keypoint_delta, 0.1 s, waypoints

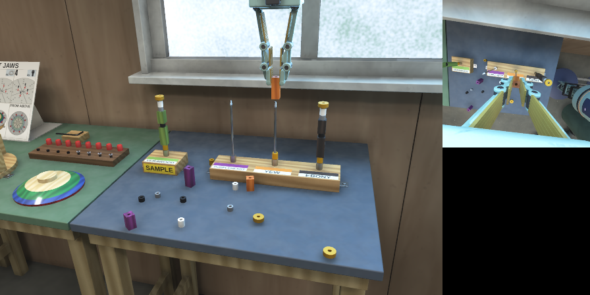R 127 226 942, 0 100 0, 96 0 -29, 19. Base. Camera 515, -2 41 91, 100 5 0

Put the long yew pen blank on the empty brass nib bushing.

R500515500507500498493500502 B500500500
